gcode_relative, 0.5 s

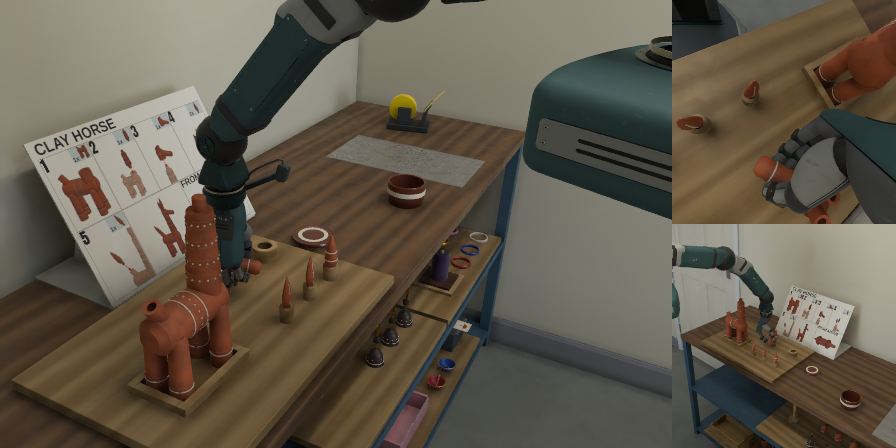R 632 145 79, 34 -49 -80, -46 65 -60, 21, tips 15 27 124, 21 62 126, 4 64 125. Base. Camera -148 679 648, 64 -61 -46, -67 -74 4

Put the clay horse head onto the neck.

G91 G1 X-2.8 Y4.3 Z89.9 A0.1 B-0.2 C8.1 S6.4
